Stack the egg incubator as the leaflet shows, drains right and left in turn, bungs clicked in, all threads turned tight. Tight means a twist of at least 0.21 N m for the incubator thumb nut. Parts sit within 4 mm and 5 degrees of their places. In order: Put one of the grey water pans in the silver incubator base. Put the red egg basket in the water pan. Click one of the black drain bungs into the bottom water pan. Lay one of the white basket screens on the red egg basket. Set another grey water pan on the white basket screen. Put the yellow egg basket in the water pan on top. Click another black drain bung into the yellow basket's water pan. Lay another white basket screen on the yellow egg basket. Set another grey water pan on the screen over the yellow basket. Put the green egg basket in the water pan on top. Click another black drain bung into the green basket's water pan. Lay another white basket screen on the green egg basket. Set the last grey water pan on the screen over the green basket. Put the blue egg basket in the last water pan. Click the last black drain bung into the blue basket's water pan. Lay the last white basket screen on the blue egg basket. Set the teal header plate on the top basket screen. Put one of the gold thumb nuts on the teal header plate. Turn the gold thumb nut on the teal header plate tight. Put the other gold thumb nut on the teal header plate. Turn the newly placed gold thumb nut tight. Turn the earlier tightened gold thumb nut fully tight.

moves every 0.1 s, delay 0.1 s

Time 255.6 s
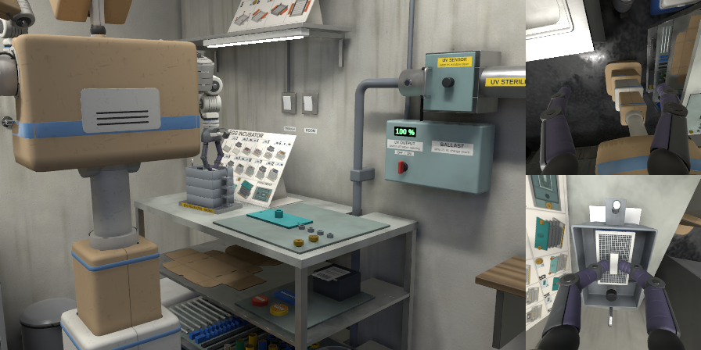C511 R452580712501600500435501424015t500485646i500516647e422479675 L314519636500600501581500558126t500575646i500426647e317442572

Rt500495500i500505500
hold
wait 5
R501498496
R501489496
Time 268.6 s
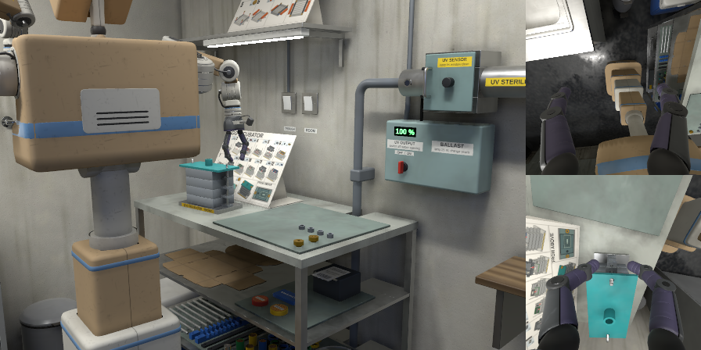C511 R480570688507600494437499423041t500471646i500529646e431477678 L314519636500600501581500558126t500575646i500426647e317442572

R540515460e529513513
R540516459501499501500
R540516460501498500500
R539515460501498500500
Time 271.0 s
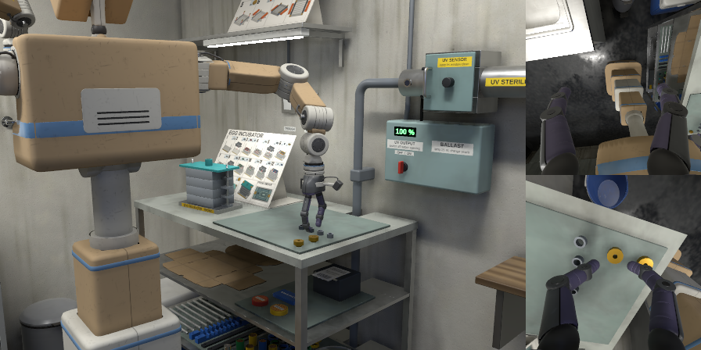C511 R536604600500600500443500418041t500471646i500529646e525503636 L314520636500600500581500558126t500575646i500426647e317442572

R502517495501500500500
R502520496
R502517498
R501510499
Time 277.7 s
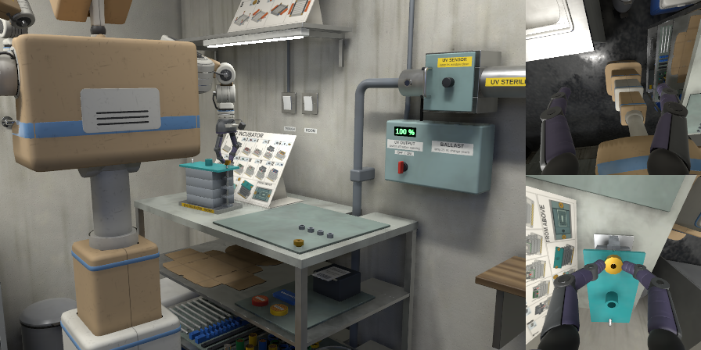C511 R467571700500600501435500424022t500481646i500519646e427475676 L314519636500600501581500558126t500575646i500426647e317442572

hold
hold
R501502497
R501504497i500478492
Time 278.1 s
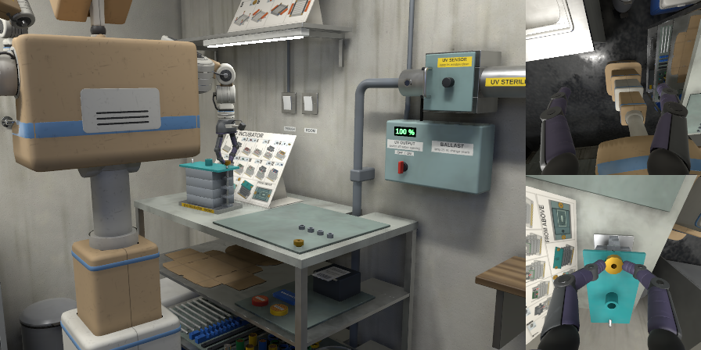C511 R467571700500600501435500424022t500481645i500520646e427476676 L314519636500600501581500558126t500575646i500426647e317442572

R501505497
R500504497500504500500
R501502497500523500500e498499499
R501501497500540500500
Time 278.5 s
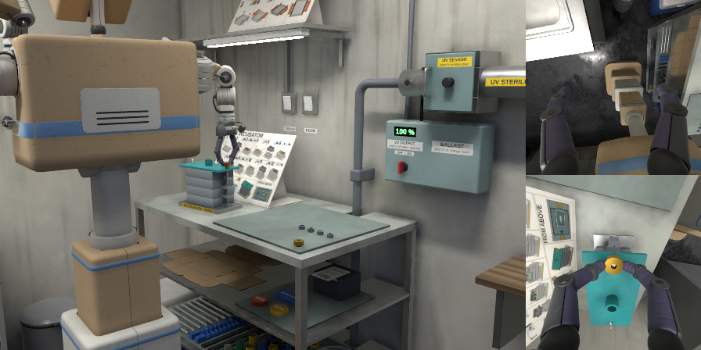C511 R467573700500600501431501427022t500481645i500520646e427476676 L314519636500600501581500558126t500575646i500426647e317442572

R501501497500532500500
hold
R501501497500503500500
hold
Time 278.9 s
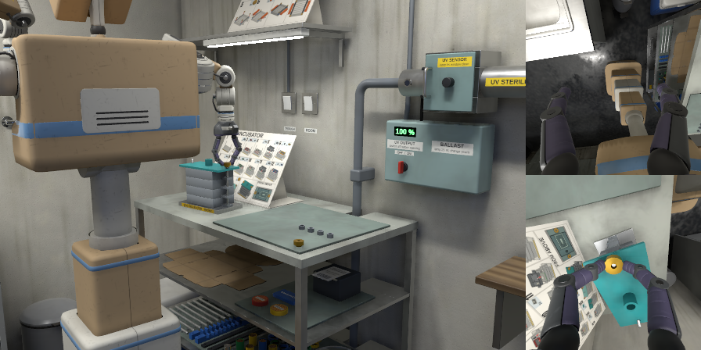C511 R467573700500600501410501456022t500481645i500520646e428474676 L314519636500600501581500558126t500575646i500426647e318442572

Rt500511496i500484494
Rt500504499i500494499
R500501497t500499500i500501500
Rt500497500i500503500
Rt500495500i500505500
Rt500483500i500517500
Rt500471500i500527500
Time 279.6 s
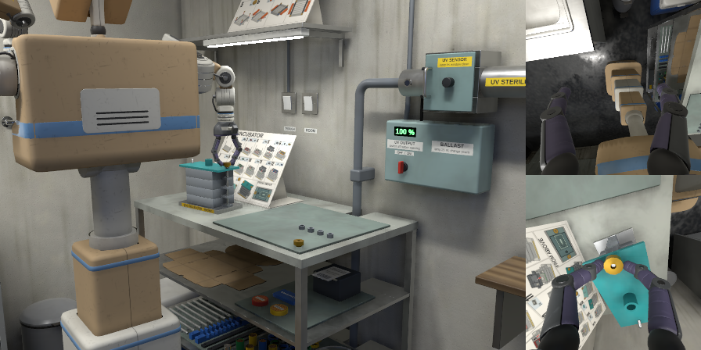C511 R467573700500600501410500456030t500477646i500524647e427474676 L314520636500600501581500558126t500575646i500426647e317442572

Rt500465500i500534500
Rt500475500
hold
hold
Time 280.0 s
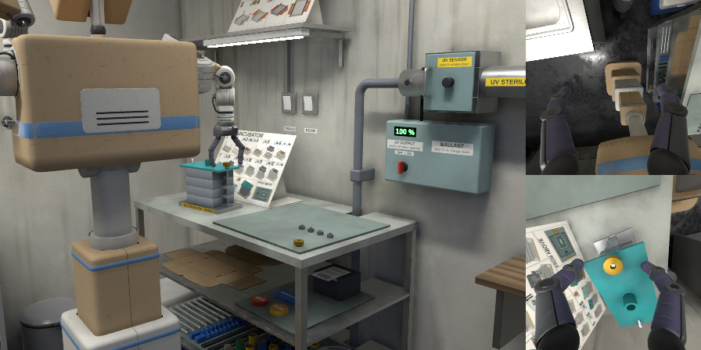C511 R467573700500600501410501456099t500441646i500557647e427474676 L314519636500600501581500558126t500575646i500426647e317442572

hold
hold
hold
hold
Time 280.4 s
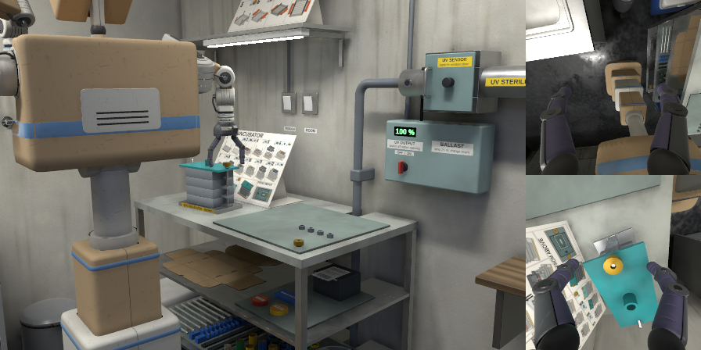C511 R467573700500600501410501456104t500439646i500559647e427474676 L314519636500600501581500558126t500575646i500426647e317442572

R500500496
R498500495
R493500493
R489501492
R487501491
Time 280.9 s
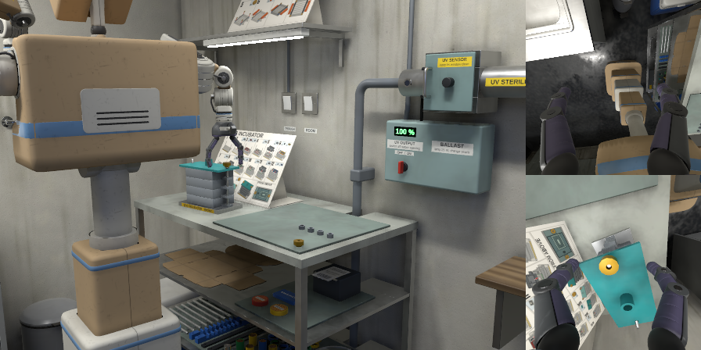C511 R464573699500600501410501456104t500439646i500559647e425474675 L314519636500600501581500558126t500575646i500426647e317442572

R486501490
R487501490
R488501490
R494501486
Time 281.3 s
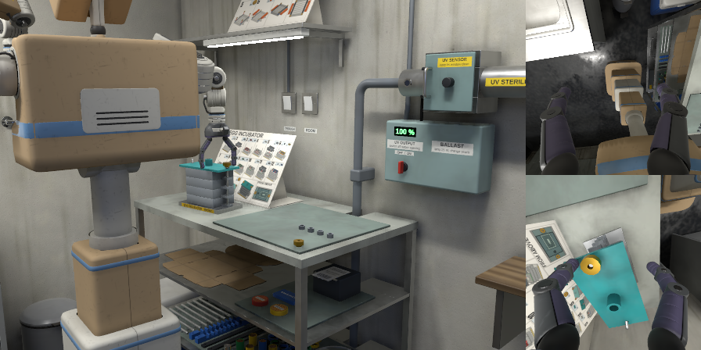C511 R458574696500600501410501456104t500439646i500559647e419474672 L314519636500600501581500558126t500575646i500426647e318442572

R498500482
R497500481t500503501
R493499483t500505501
R489499489t500506501
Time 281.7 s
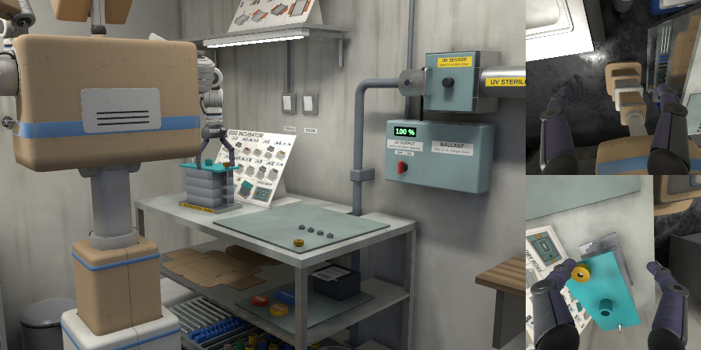C511 R456574690501600501410501456108t500435646i500559647e416474670 L314519636500600501581500558126t500575646i500426647e317442572

R486500495t500507501
R485500503t500507501
R486500510t500507501
R489500518
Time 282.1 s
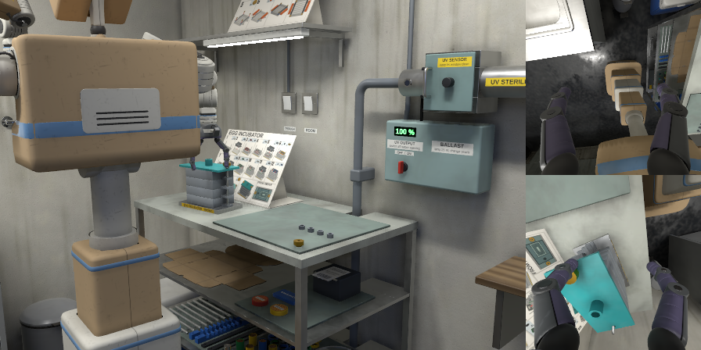C511 R451574689501600500409501459099t500444647i500559647e412474667 L314519635500600501581500558126t500575646i500426647e318442572

R496501522500497501500
R505501517t500496499
R511500512t500494499
R515500505t500492499
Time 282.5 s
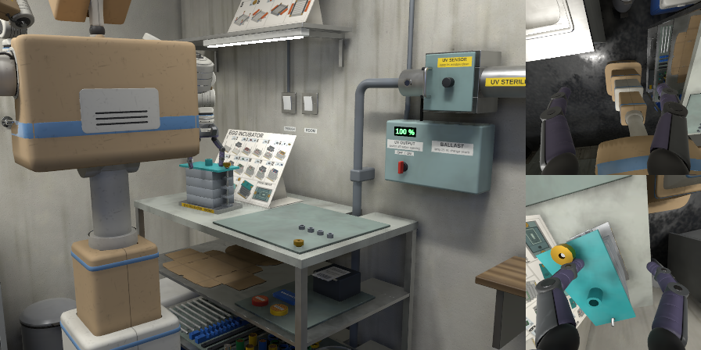C511 R450574697500600500410500456095t500448647i500559647e415475669 L314520636500600501581500558126t500575646i500426647e317442572

R518499500t500490499
R519499492t500490498e507502506
R518500485t500490498e505501504
R513500479t500495499
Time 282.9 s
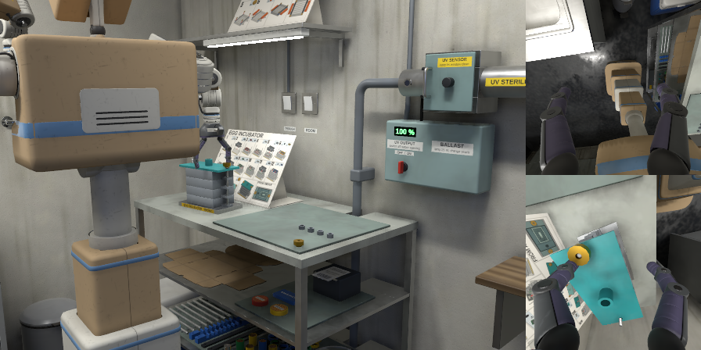C511 R456574697500600500411500455108t500435645i500559647e419474671 L314519636500600501581500558126t500575646i500426647e317442572

R506499478
R498499481t500502501
R493500485t500504501
R490500491t500505501
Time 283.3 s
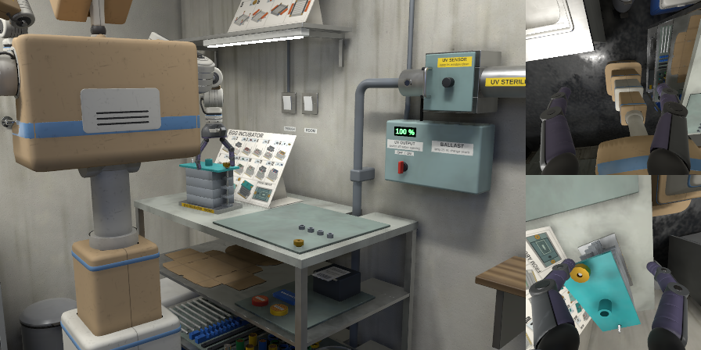C511 R456574690500600500410500456109t500434645i500559647e417474670 L314519635500600501581500558126t500575646i500426647e317442572

R488500496t500506501
R486500503t500507501
R485499510t500508501
R488499517t500507501
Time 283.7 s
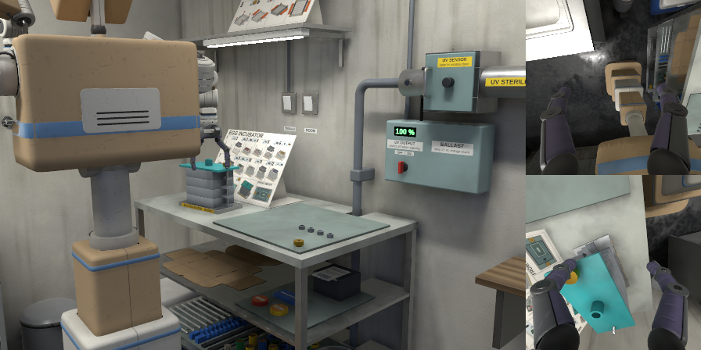C511 R452574688501600498408500460105t500438646i500559647e413474667 L314519635500600501581500558126t500575646i500426647e318442572

R492500524t500505501
R503501520
R511500513t500495500
R516500505t500494500
